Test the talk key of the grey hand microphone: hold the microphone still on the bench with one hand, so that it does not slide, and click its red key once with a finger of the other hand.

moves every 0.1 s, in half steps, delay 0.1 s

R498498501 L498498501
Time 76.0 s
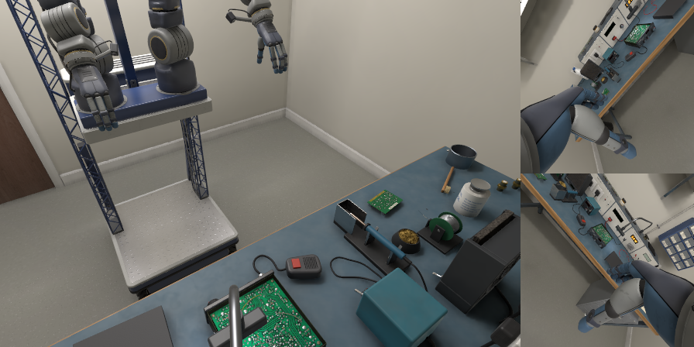C538 R407586416500600500554500416080t513490603i518589604m503590605r489590602e361483487 L505577481500600500446500584081t513510603i518411604m503411605r489410602e430484523

Rt506503501i500503499m500501500
Rt531522501i501508497m500508499r500503499
Rt549548489i503521488m500521494r499511496
Rt543570472i504526481m500528489r497524487
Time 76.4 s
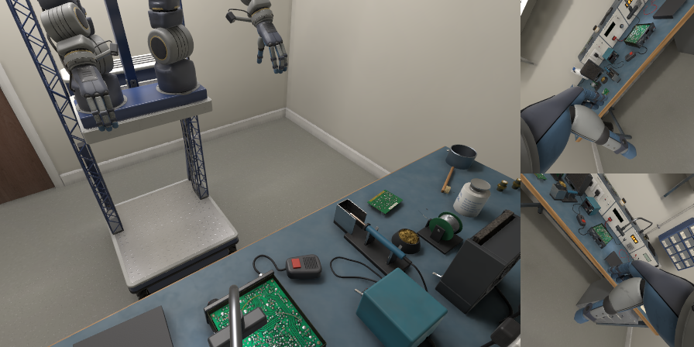C538 R407586416500600500554500416077t542508604i519597601m503599604r489594601e361483487 L505577481500600500446500584081t513510603i518411604m503411605r489410602e430484523

Rt510575460i504523481m500525486r496526483
Rt488554469m500518486
Ri501504496m501508493
Rt489510495i501502498m501501499r500502498
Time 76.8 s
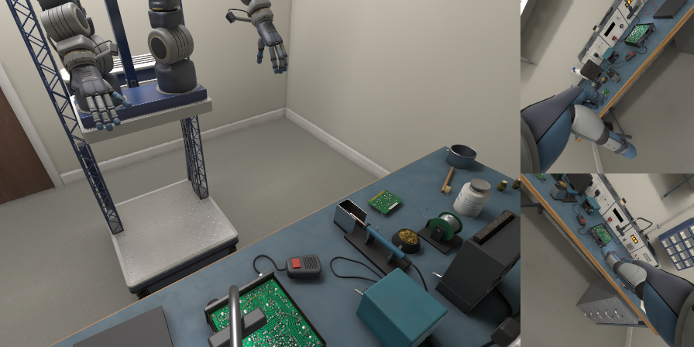C538 R407586416500600500554500416026t554582565i522617585m503626588r485619585e361483487 L505577481500600500446500584081t513510603i518411604m503411605r489410602e430484523

Rt494499504i501495505m500480513r500490508
Rt492491511i502485512m500432512r503449517
Rt486486513i501478515m501412478r505417493
Rt482485511i501482511m501434454r506427458
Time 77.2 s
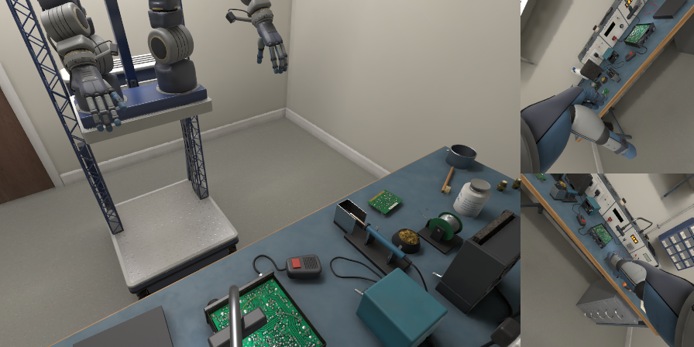C538 R407586416500600500554500416002t545580572i524608594m504580605r487588601e361483487 L505577481500600500446500584081t513510603i518411604m503411605r489410602e430484523

Rt484491504i500489505m501473457r503463449
Rt491494502i500495502
Rt497497500m500500494
Rt500497501m500501495r500500497
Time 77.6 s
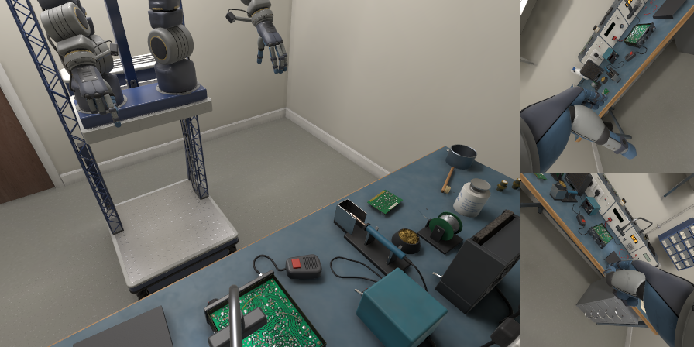C538 R407586416500600500554500416000t527567579i524593602m505533557r492532550e361483487 L505577481500600500446500584081t513510603i518411604m503411605r489410602e430484523

R500504503t500498500 L500502503
R500514503t500499500m500500498e500516500 L500514503e500516500
R500528503e500534503 L497530502e498534501
R497544500e499544498 L497544502e500544500
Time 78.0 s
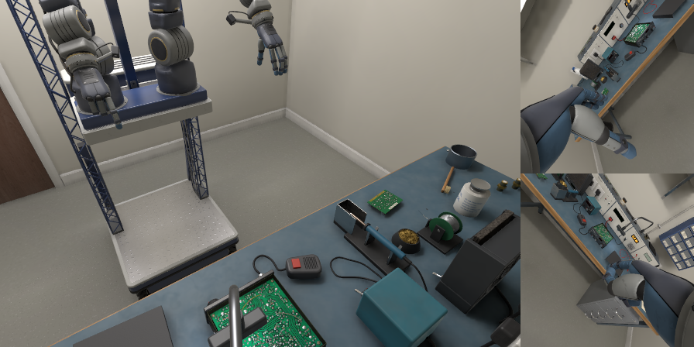C538 R407588416500600500554500416000t527566579i524593602m505534554r492532549e361484486 L505580481500600500446500584081t513510603i518411604m503411605r489410602e430485523

R497552500e499544488 L498552501e505544497
R498552501e500544490 L500550503e507544495
R498544501e500542497 L500542503e500542500
R497540502e500542500 L498540501e500542500
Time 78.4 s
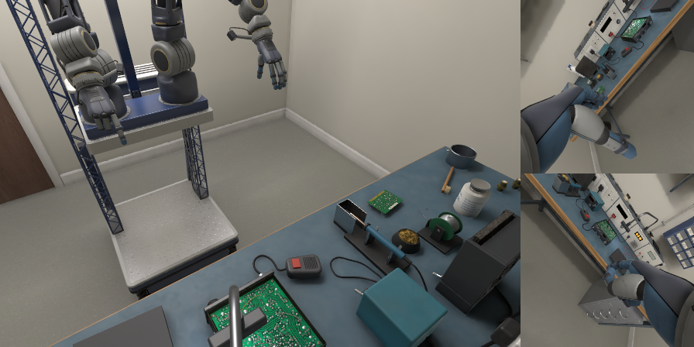C538 R407600416500600500554500416000t527566579i524593602m505534554r492532549e361496485 L505591481500600500446500584081t513510603i518411604m503411605r489410602e431496522

R498538501e498542501 L498538501e498542501
R500540503e500542500 L498540501e500542500
R500540503e500542500 L498538501e500542500
R498538501e501542502 L500538503e498542501
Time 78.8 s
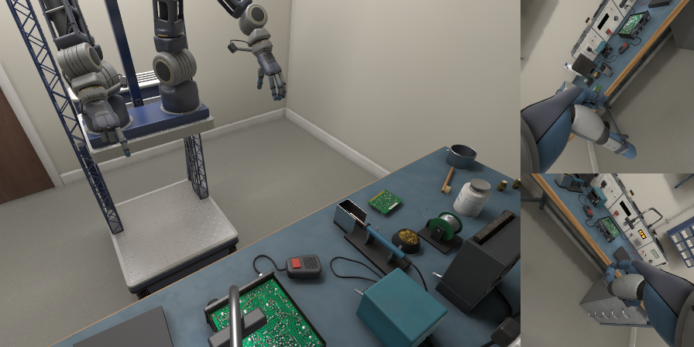C538 R407609416500600500554500416000t527566579i524593602m505534554r492532549e361505485 L505600481500600500446500584081t513510603i518411604m503411605r489410602e431505522

R498530501e501542512 L500530503e493542505
R498516501e499530513 L498516501e492530506
hold
hold
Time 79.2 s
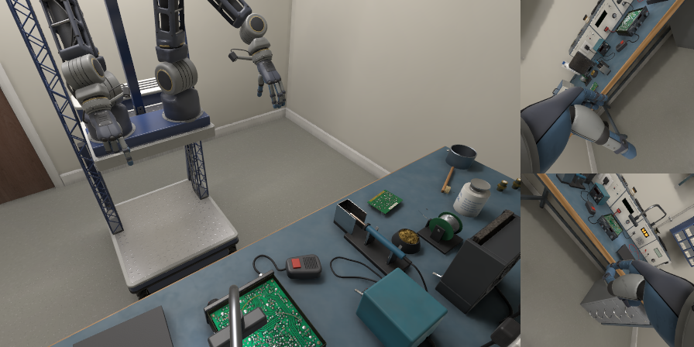C538 R407614415500600500554500416000t527566579i524593602m505534554r492532549e361511487 L505605481500600500446500584081t513510603i518411604m503411605r489410602e430511523

hold
hold
R501500502 L499500498t500499500i500501500m500501500r500501500
R515500494502498499500 L503502480499502498500t500496501i500505501m500505500r500505500
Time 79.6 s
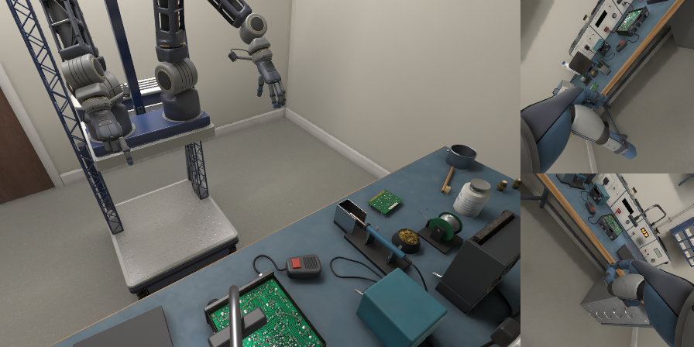C538 R407614416500600500554500416000t527566579i524593602m505534554r492532549e361511487 L505605481500600500446500584081t513510603i518411604m503411605r489410602e430511523

R528500485502498496500 L505504462498506497500i500506501
R530502484502496496500 L504506458498506497500t500495501m500505500r500505500
R525502487 L505504465498504497500t500493501i500503500m500501500
R524500488502498499500 L505502469497504500500t500487502i500506501m500502500
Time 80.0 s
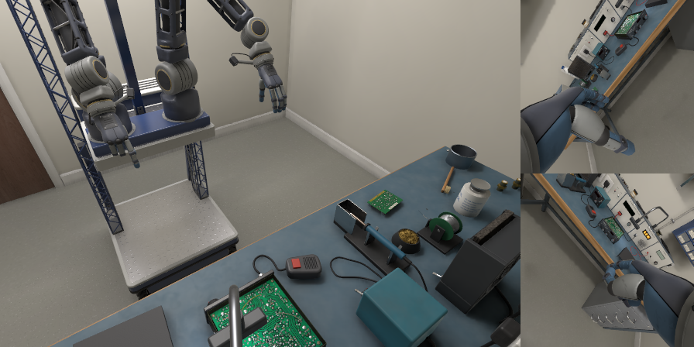C538 R412614413502600502555500417000t527566579i524593602m505534554r492532549e363511482 L506606473502600499448502586076t513505604i518417605m503416605r490416602e433512520

R522500489503498498500 L504502470497504500500t499500500i500499500
R522500489502498496500e552502500 L504504470499504498500t500503499i500498500e515502490
R521500488502498496500e569498505 L505502472498504497500e518498487
R534498483499496496500e592502509 L508504463498504497500
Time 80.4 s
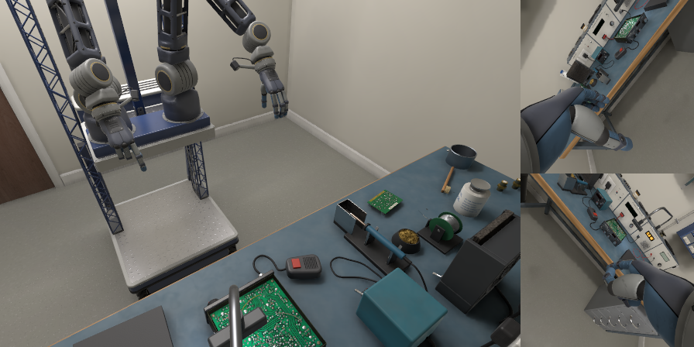C538 R418614410503600505557502418000t527566579i524593602m505534554r492532549e373511481 L508606466503600497451504587073t513503605i518418606m503417605r490416602e437512517

R556504468501494494500 L510514431497508495500
R573506458504494492500 L515516404494512495500t500501500
R581510455506494491500 L516518391493514493500
R582510457507492490500 L518520390493514493500
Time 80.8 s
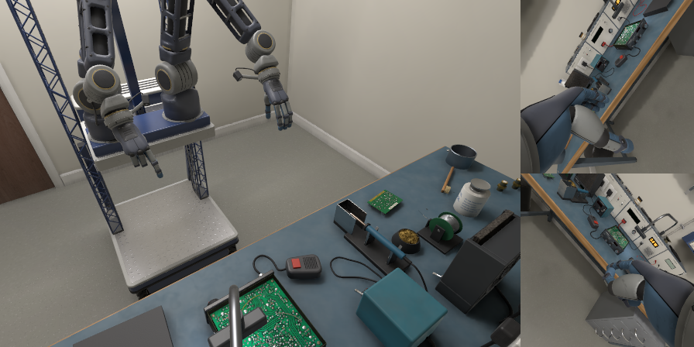C538 R432616402508599507560501420000t527566579i524593602m505534554r492532549e398518479 L511610447506600494458508591074t513504604i518417606m503417605r490417602e445516508

R580512458509492491500 L517520392493514493500
R579512456507492493500e579550463 L517522392494512492500
R579514456506494491500 L517522392494512492500
R581514455506494491500 L519524391494514495500
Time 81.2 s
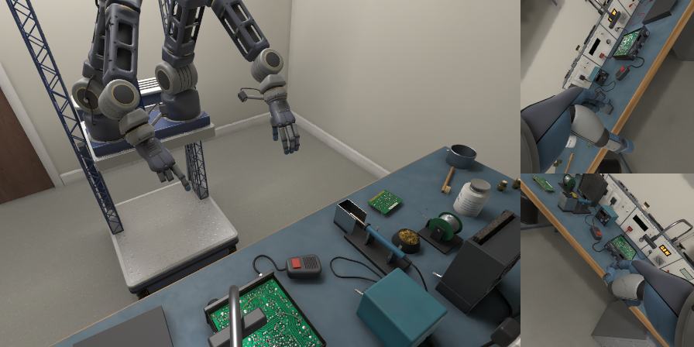C538 R450619392513598513565502424000t527566579i524593602m505534554r492532549e415528471 L515615423511599489468514594074t512504604i518417606m503417605r490417602e456523495

R581516455506492491500 L519524391494514495500
R579518456506492491500 L517526392493514493500
R579518456506494491500e545560453 L517528392493514493500
R579518456506494491500 L518528394493512493500
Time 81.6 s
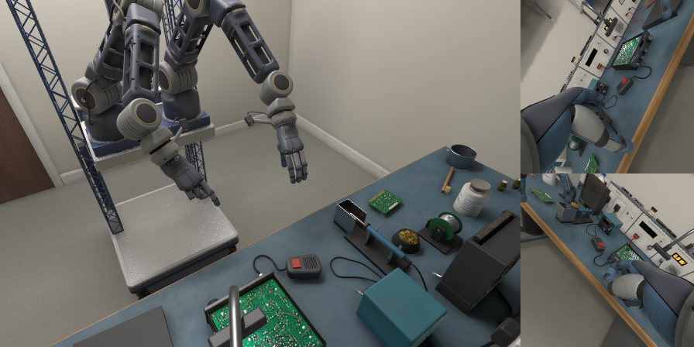C538 R468623382518597519569501428000t527566579i524593602m505534554r492532549e425540460 L519622400513598483479519596074t513504604i518417606m503417605r490417602e465534482

R579522456507492493500 L518530394494512492500
R578522455506492491500 L518530394494514492500
R579524456506492491500 L518532394493514493500
R576522459504494492500 L518532397493512493500
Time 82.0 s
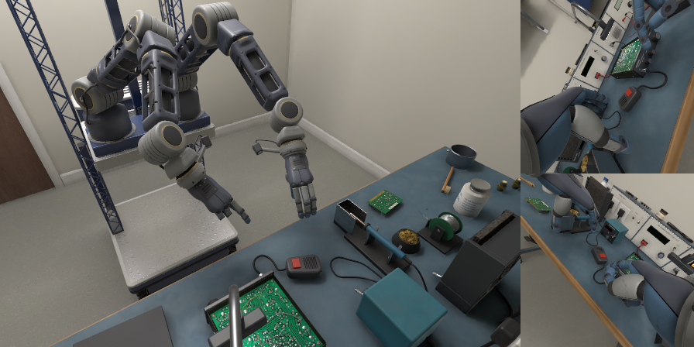C538 R483627374522595524573501432000t527566579i524593602m505534554r492532549e430550452 L523628379516596479488523597074t513504604i518417606m503417605r490417602e469546471

R571522462504496495500e518578453 L516530405
R560518467e517574461 L513526418496504498500
R544514476 L509518437
R531508485 L507510461499500498500
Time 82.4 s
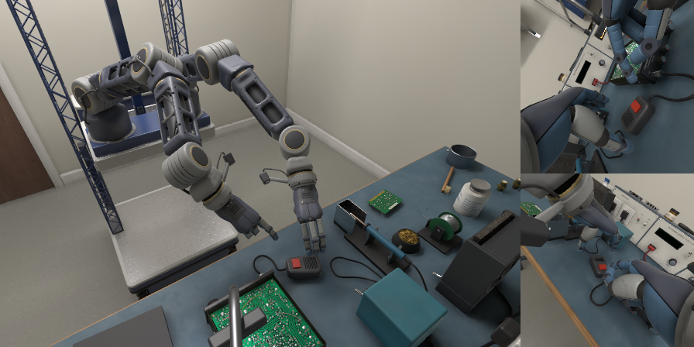C538 R498633366523593528575501434000t527566579i524593602m505534554r492532549e434569440 L527635359517595475493526596074t513504604i518417606m503417605r490417602e471571455

R517504493 L502504479
R505500497 L500500493
hold
hold
